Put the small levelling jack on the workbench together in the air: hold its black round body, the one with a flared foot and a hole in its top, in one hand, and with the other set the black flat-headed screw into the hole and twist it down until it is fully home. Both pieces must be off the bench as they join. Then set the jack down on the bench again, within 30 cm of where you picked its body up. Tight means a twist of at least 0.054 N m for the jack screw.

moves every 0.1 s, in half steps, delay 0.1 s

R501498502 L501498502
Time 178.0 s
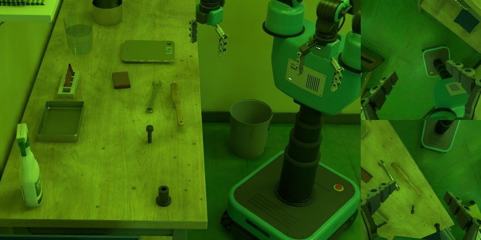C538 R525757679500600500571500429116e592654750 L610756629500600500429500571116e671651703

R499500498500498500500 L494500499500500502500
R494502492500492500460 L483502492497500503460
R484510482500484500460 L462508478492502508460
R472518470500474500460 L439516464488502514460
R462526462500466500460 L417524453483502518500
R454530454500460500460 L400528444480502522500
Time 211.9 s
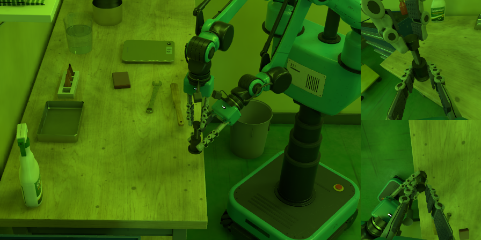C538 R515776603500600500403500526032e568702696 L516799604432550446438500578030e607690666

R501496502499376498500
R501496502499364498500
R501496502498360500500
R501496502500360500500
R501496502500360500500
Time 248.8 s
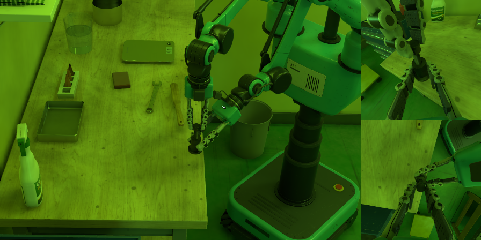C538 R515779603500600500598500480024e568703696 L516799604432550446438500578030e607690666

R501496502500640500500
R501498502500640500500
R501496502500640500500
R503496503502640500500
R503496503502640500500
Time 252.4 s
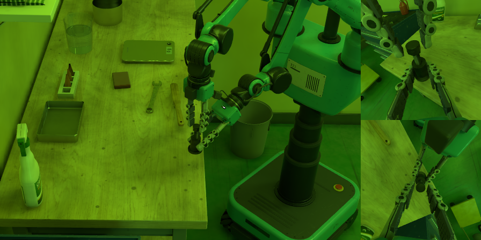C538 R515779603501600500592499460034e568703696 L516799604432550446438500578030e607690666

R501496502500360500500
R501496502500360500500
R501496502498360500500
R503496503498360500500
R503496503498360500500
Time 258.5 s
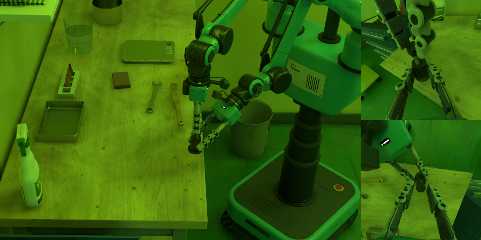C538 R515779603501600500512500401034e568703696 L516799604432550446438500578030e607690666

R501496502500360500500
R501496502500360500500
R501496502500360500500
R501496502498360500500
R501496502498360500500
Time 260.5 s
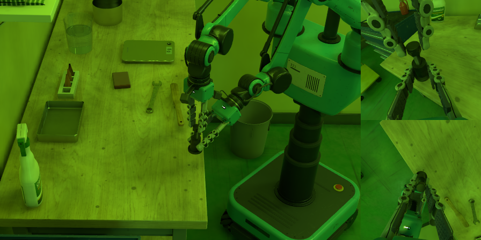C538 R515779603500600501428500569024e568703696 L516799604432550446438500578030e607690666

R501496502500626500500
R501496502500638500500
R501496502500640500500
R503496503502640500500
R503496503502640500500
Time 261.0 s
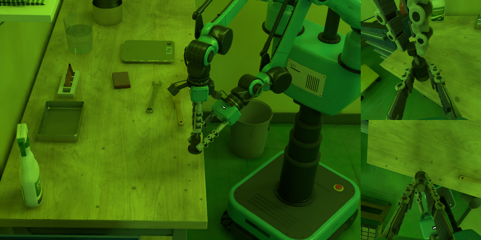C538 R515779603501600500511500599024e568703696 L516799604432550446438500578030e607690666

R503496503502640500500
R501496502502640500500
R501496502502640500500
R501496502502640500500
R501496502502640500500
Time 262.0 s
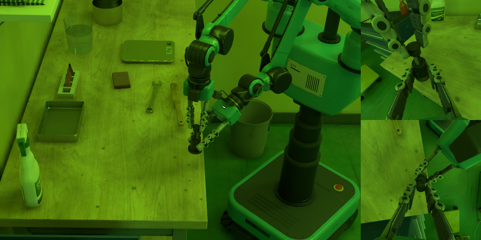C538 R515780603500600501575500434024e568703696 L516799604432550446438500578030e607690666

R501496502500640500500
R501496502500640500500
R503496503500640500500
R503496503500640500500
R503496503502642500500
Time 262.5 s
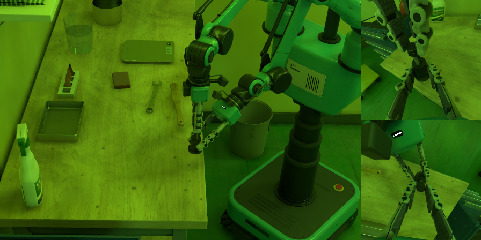C538 R515780603500600500491500400024e568703696 L516799604432550446438499578030e607690666

R501496502502640500500
R501496502502640500500
R501496502500640500500
R501496502500640500500
R503496503500640500500
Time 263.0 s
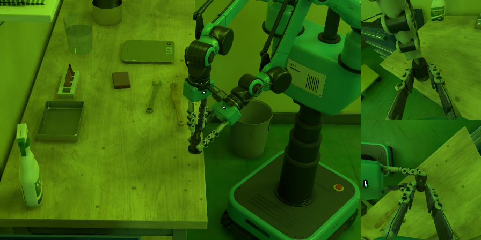C538 R515780603500600500409500458024e568703696 L516799604432550446438500578030e607690666

R503496503500632500500
R503496503500594500500
R501496502500550500500
hold
R501496502
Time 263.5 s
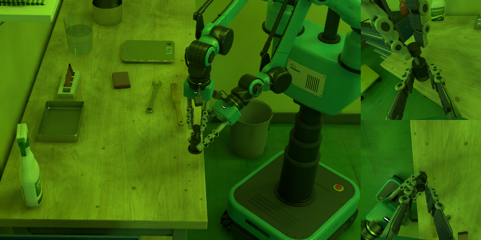C538 R515780603500600500404500529024e568703696 L516799604432550446438500578030e607690666

hold
R501496502500500500510
hold
R501498502500492498500
R501498502500452498500
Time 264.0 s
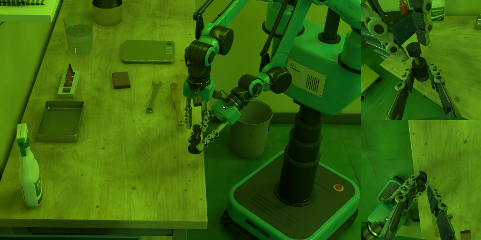C538 R515780603501600501404500527034e568703696 L516799604432550446438500578030e607690666

R501498502498408500500
R501496502498376500500
R503496503498364500500
R503496503500360500500
R501496502500360500500
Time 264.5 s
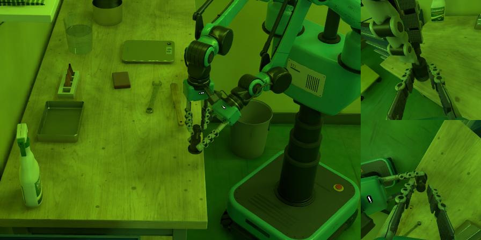C538 R515780603501600500414501448034e568703696 L516799604432550446438500578030e607690666

R501496502500360500500
R501496502498360500500
R501496502498360500500
R501496502498360500500
R501496502500360500500
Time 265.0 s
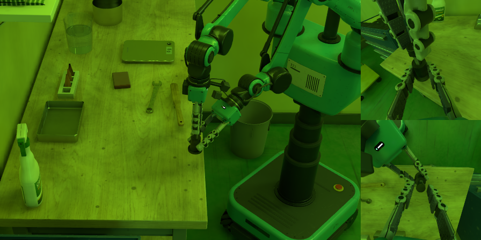C538 R515780603501600500512500401034e568703696 L516799604432550446438500578030e607690666

R501496502500360500500
R501496502500360500500
R501496502500360500500
R503496503500360500500
R503496503500360500500
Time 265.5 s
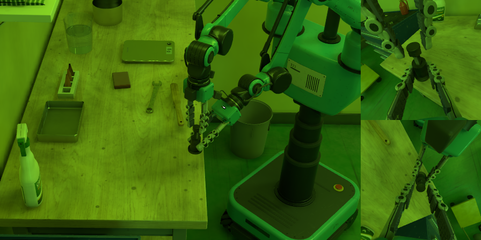C538 R515780603501600501592500460034e568703696 L516799604432550446438500578030e607690666

R503496503498360500500
R501496502498360500500
R501496502498360500500
R501496502500360500500
R501496502500360500500
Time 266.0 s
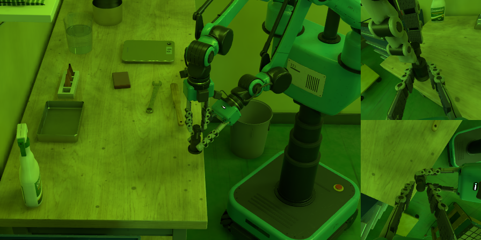C538 R515780603501600500581499559034e568703696 L516799604432550446438500578030e607690666

R501498502500358500500
R501498502498360500500
R501496502498360500500
R501496502498360500500
R501496502500360500500
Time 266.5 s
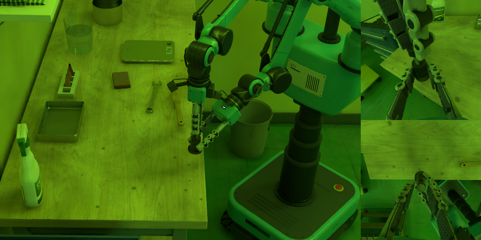C538 R515780603501600500500500600034e568703696 L516799604432550446438500578030e607690666

R501496502500360500500
R501496502500368500485
R501496502498406500500
R503496503498458500500
R503496505500532500500
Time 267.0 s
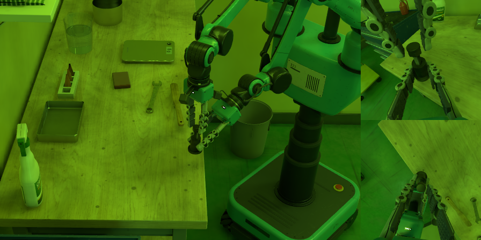C538 R515780603501600500427500568023e568703696 L516799604432550446438500578030e607690666

R503496503500588500500
R501496502500626500500
R501496502500638500500
R501496502502640500500
R501496502502640500500
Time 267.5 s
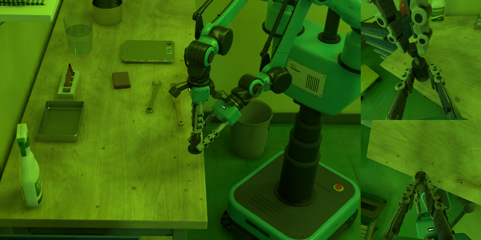C538 R515780603501600500510500599023e568703696 L516799604432550446438499578030e607690666

R501496502502640500500
R503496503502640500500
R503496503502640500500
R503496503502640500500
R501496502500640500500
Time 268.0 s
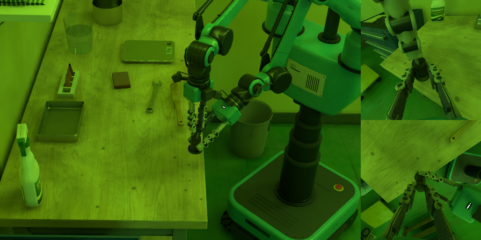C538 R515780603500600500586500550023e568703696 L516799604432550446438500578030e607690666

R501496502500640500500
R501496502500640500500
R501496502500640500500
R501496502500640500500
R501496502500640500500
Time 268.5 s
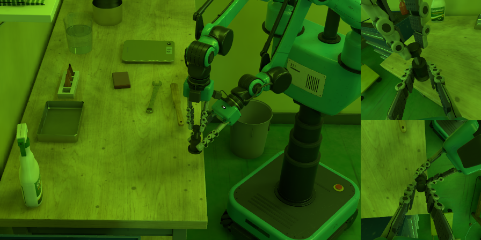C538 R515780603500600500587500451023e568703696 L516799604432550446438500578030e607690666

R501496502500640500500
R501496502500640500500
R503496503502640500500
R503496503502640500500
R503496503502640500500
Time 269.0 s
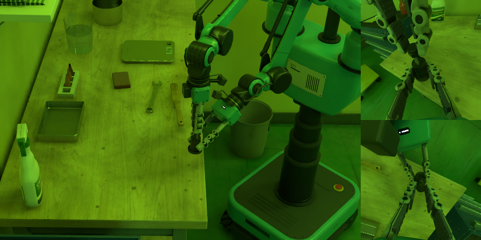C538 R515780603500600500502500400023e568703696 L516799604432550446438499578030e607690666

R501496502500640500500
R501496502500640500500
R501496502500642500500
R501496502502642500500
R501496502502640500500
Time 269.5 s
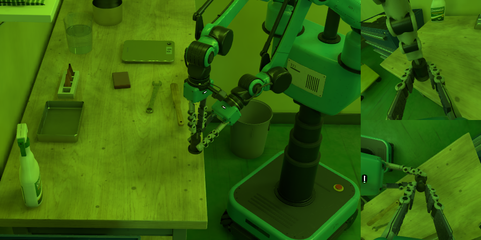C538 R515780603500600500414500449023e568703696 L516799604432550446438500578030e607690666

R503496503500640500500
R503496503500632500500
R503496503500594500500
R501496502500550500500
R501496502
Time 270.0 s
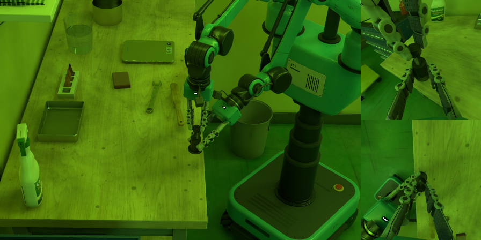C538 R515780603500600500404500528023e568703696 L516799604432550446438500578030e607690666

hold
hold
R501496502500498500511
R501496502500490500500
R501496502500452500500
R501496502500410500500
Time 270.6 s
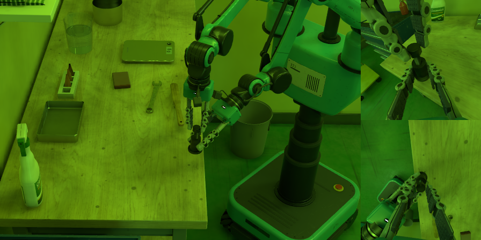C538 R515780603500600500403500526034e568703696 L516799604432550446438500578030e607690666

R503496503500376500500
R503496503498364500500
R501496502499360498500
R501496502500360498500
R501496502500360500500
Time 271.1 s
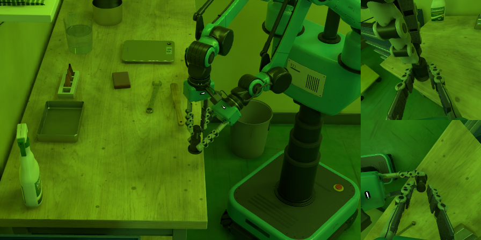C538 R515780603501600500420501440034e568703696 L516799604432550446438500578030e607690666

R501498502500360500500
R501496502498360500500
R501496502498360500500
R501496502498360500500
R501496502500360500500
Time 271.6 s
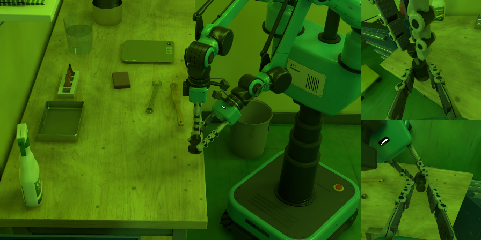C538 R515780603501600500512500401034e568703696 L516799604432550446438500578030e607690666

R501496502500360500500
R501496502500360500500
R503496503498360500500
R503496503498360500500
R501496502500360500500
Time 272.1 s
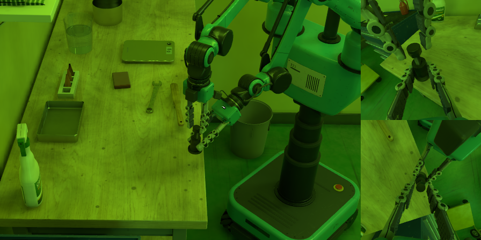C538 R515780603501600500595499470034e568703696 L516799604432550446438500578030e607690666

R501496502500360500500
R501496502500358500500
R501496502498358500500
R501496502498360500500
R501496504498360500500
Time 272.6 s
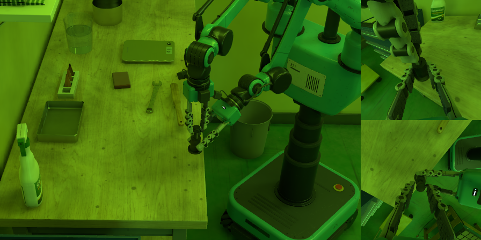C538 R515780603501600500573499568034e568703696 L516799604432550446438500578030e607690666

R501496502500360500500
R501496502500360500500
R501496502500360500500
R503498503498360500500
R503496503498360500500
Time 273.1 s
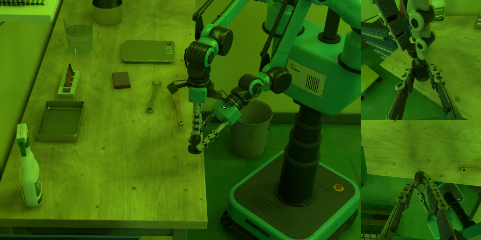C538 R515780603501600501489499599034e568704695 L516799604432550446438500578030e607690666

R501496502498368500486
R501496502500406500500
R501496502500458500500
R501496502500532500500
R501496502500590500500
